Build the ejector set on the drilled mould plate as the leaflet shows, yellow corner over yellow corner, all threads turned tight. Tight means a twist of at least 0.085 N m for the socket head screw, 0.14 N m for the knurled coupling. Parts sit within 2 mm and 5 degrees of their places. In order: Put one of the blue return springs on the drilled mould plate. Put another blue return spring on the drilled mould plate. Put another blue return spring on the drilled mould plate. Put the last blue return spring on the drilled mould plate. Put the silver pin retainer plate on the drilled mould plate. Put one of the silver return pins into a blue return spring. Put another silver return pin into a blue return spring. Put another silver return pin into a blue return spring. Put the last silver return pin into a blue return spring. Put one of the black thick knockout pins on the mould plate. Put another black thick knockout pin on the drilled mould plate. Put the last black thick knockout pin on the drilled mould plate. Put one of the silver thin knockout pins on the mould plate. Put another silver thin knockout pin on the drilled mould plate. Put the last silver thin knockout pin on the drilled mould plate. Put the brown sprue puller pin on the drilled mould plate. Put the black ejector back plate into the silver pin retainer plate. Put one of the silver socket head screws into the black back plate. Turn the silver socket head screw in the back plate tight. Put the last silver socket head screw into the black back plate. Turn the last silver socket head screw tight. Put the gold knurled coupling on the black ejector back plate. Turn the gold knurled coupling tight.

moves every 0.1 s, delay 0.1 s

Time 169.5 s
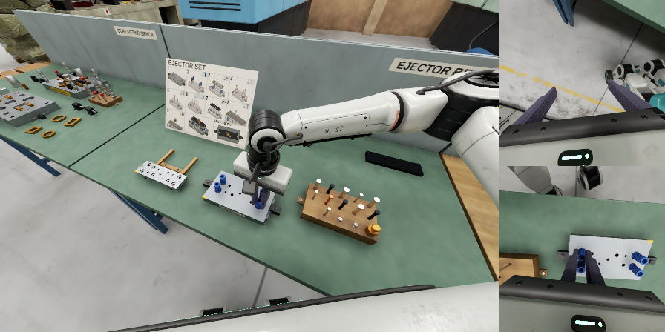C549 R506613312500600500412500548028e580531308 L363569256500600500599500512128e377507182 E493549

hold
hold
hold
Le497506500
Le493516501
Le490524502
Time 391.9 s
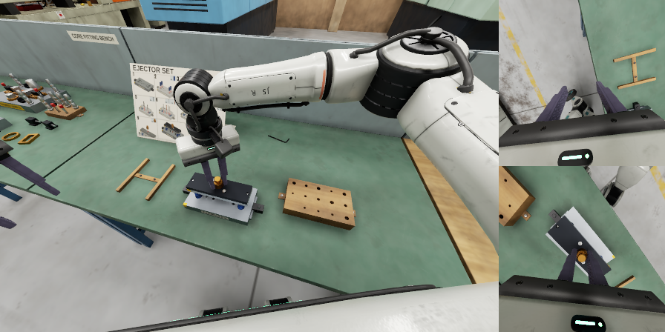C549 R477599321500600500402500479025e550520309 L381583295500600500540500592072e362534224 E493549

R500500500500556500500
R500500500500556500500
R500500500500556500500
R500500500500555500500e499489497
R500500500500555500500
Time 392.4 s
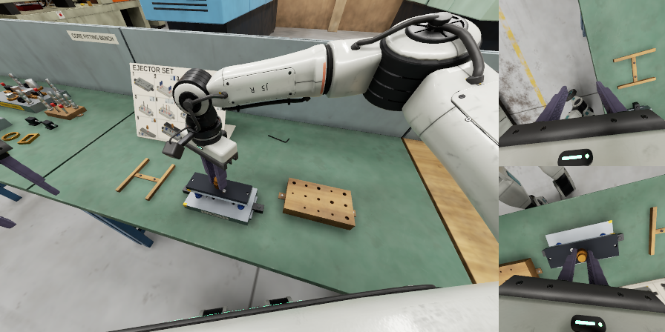C549 R477599321500600500434500575025e549516308 L381583295500600500540500592072e362534224 E493549

R500500500500556500500
R500500500500556501500
R500500500500555501500
R500500500500555500500
R500500500500556500500e496489496
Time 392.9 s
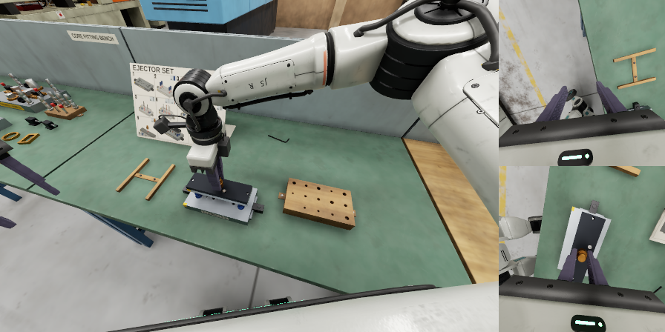C549 R477599321500600500534500594025e548512307 L381583295500600500540500592072e362534224 E493549

R500500500500556500500
R500500500500555500500
R500500500500555500500e496489495
R500500500500556500500
R500500500500556500500
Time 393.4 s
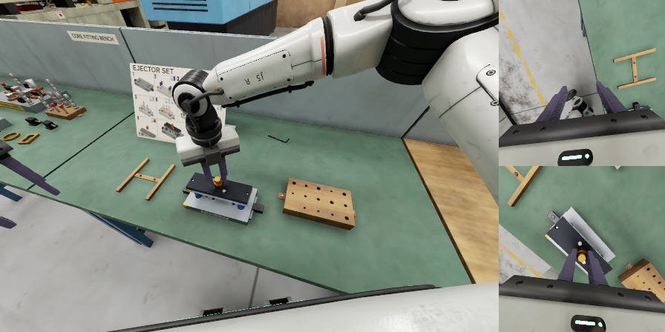C549 R477600321500600500599500516025e545506304 L381583295500600500540500592072e362534224 E493549

R500500500500555501500e493486493
R500500500500555501500
R500500500500556500500
R500500500500556500500
R500500500500555500500
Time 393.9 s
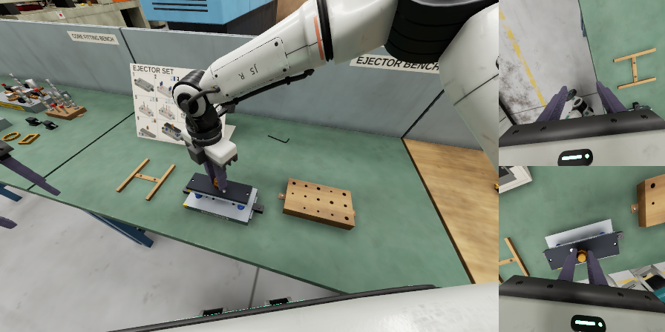C549 R477600321500600500562500421025e541499300 L381583295500600500540500592072e362534224 E493549

R500500500500551500510
R500500500500532500508
hold
hold
hold
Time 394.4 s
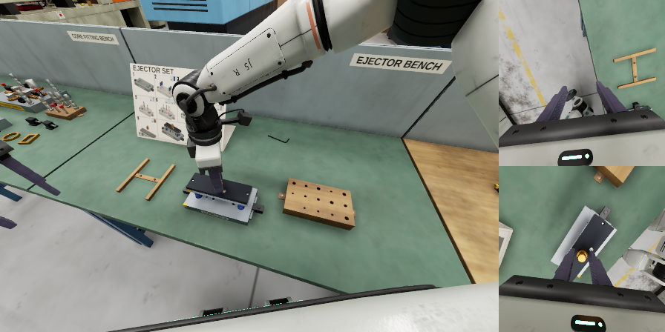C549 R477600321500600500517500401033e538496298 L381583295500600500540500592072e362534224 E493549

hold
R500500500500500500500
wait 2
R500500500500476500500
R500500500500453500500
R500501500500446500500
R500501500500445500500
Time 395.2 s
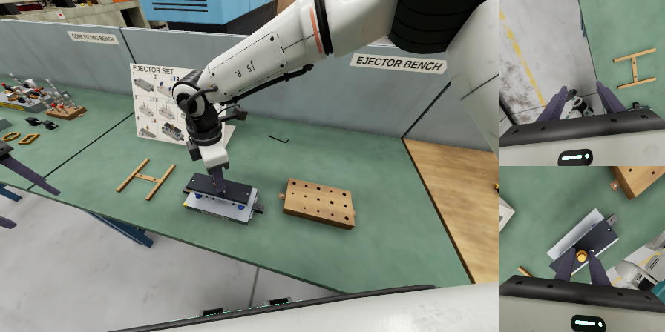C549 R477600321500600500559499419033e541500301 L381583295500600500540500592072e362534224 E493549

R500500500500444500500
R500500500501444500500
R500500500501445500500
R500500500500445500500e506510505
R500500500499444500500
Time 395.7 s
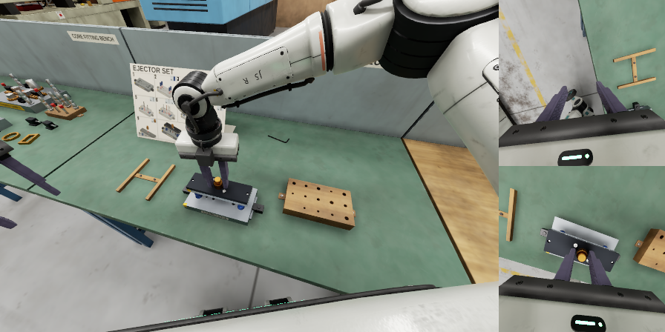C549 R477600321500600500599500512033e545507304 L381583295500600500540500592072e362534224 E493549

R500500500500444500500
R500500500500445500500
R500500500500445500500
R500500500500444500500e504508503
R500500500500444500500
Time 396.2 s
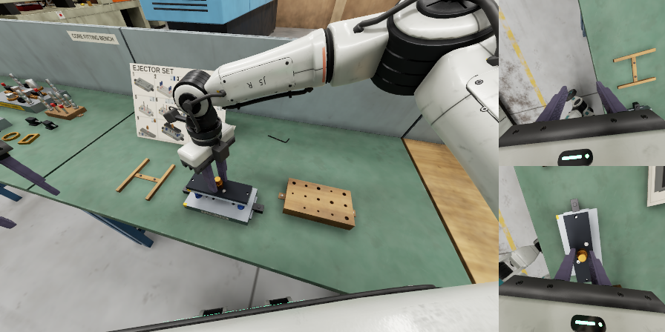C549 R477600321500600500537500593033e548512307 L381583295500600500540500592072e362534224 E493549

R500500500500445500500
R500500500500445500500
R500501500500444500500
R500500500500444500500e501507502
R500500500500445500500
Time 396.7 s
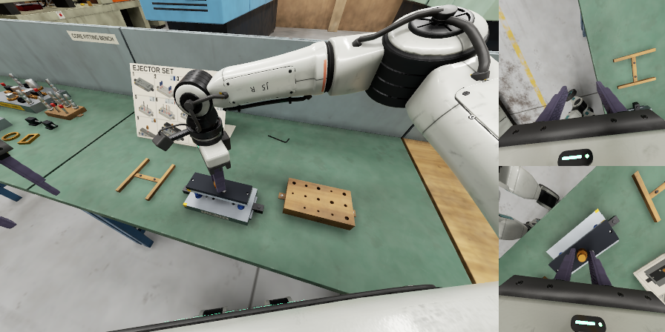C549 R477600321500600500437500577033e550517309 L381583295500600500540500592072e362534224 E493549

R500500500501445500500
R500500500500444500500
R500500500500444499500
R500500500500445500500e499504501
R500500500500445500500
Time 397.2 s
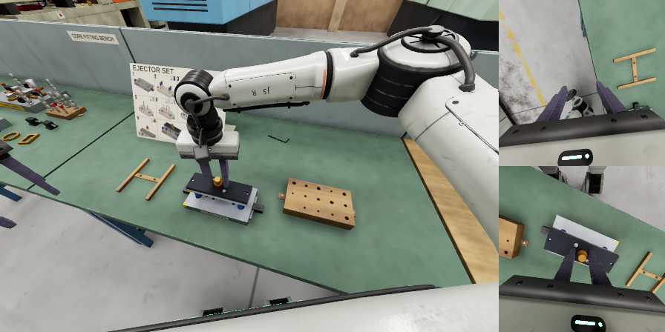C549 R477600321500600500402500482033e550521309 L381583295500600500540500592072e362534224 E493549

R500500500501444500500
R500501500501448500467
R500500500500468500500
hold
hold
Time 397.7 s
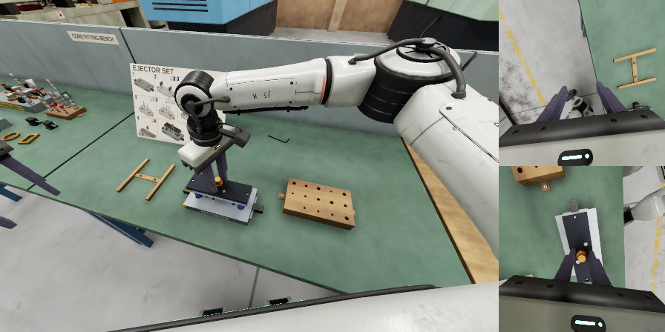C549 R477600321500600500446500416032e551524310 L381583295500600500540500592072e362534224 E493549

hold
R500500500500500500500
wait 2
R500500500500523500500
R500500500500547500500e497494499
R500500500500555500500
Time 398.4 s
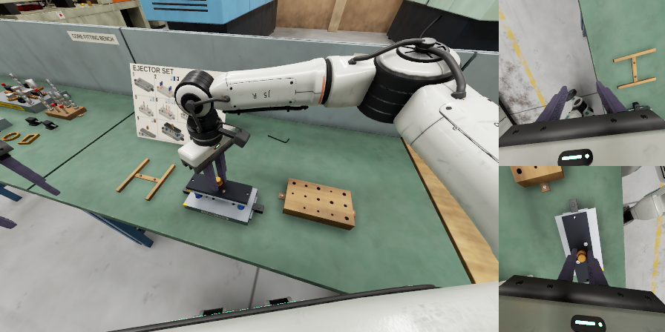C549 R477600321500600500427500432025e551522310 L381583295500600500540500592072e362534224 E493549

R500500500500556500500
R500500500500556500500
R500500500500555500500e498492498
R500500500499555500500
R500500500500556500500
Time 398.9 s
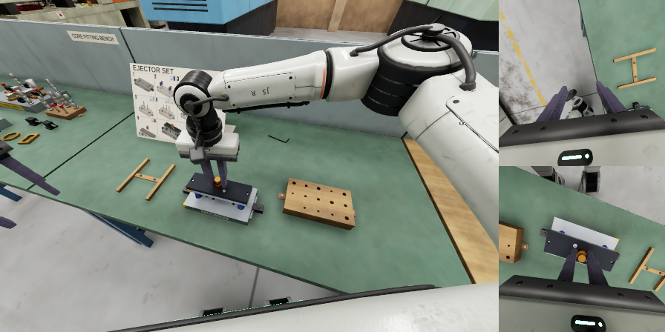C549 R477600321500600500405500530025e550519309 L381583295500600500540500592072e362534224 E493549

R500500500500556500500
R500500500500555501500e499491498
R500500500500555501500
R501500500500556501500
R500500500500556500500
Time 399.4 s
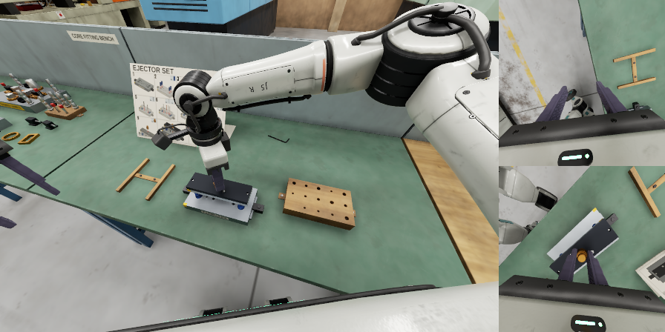C549 R477600321500600500480500598025e549515308 L381583295500600500540500592072e362534224 E493549

R500500500500556500500e496489496
R500500500500555500500
R501500500500555500500
R501500500500556500500
R500500500500556500500e495488495
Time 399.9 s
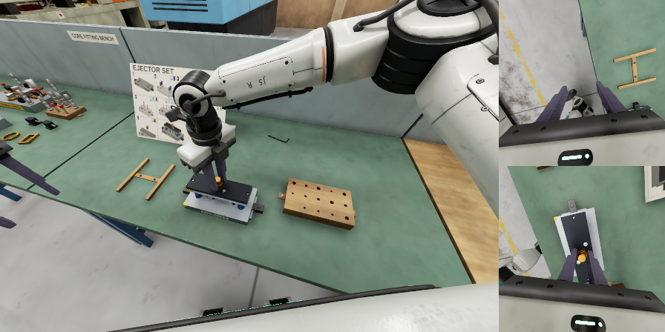C549 R477600321500600500576500565025e547509306 L381583295500600500540500592072e362534224 E493549

R500500500500555501500
R500500500500555501500
R500500500500556500500
R500500500500556500500e493486492
R500500500500555501500
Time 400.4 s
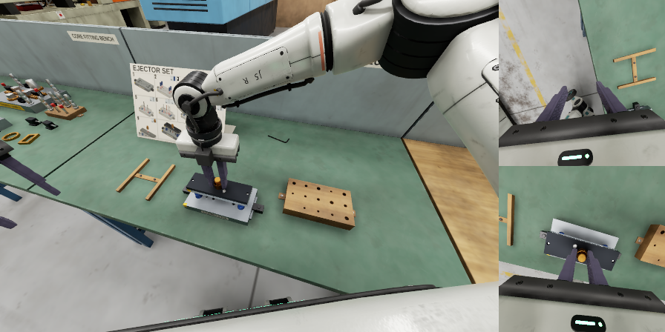C549 R477600321500600500593500464025e543503302 L381583295500600500540500592072e362534224 E493549

R500500500500555501500
R500500500500556500500
R500500500500552500510
R500500500500532500508
hold
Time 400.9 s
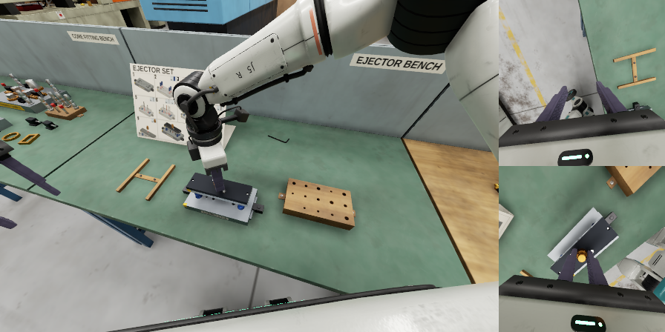C549 R477600321500600500521500402025e539497298 L381583295500600500540500592072e362534224 E493549

hold
hold
R500500500500500500500
hold
hold
R500500500500476500500
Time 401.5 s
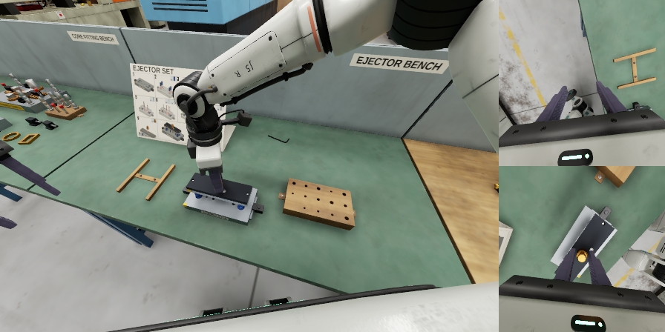C549 R477600321500600500518500402033e539497298 L381583295500600500540500592072e362534224 E493549

R500500500500452500500
R500500500500445500500
R500500500500445500500
R500500500500445500500
R500500500500444500500
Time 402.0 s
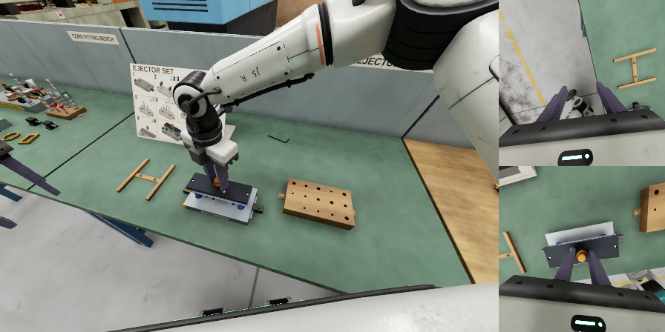C549 R477600321500600500592499461033e544504303 L381583295500600500540500592072e362534224 E493549

R500500500500444500500e506510505
R500501500501445500500
R500501500500445500500
R500500500500444500500
R500500500500444500500
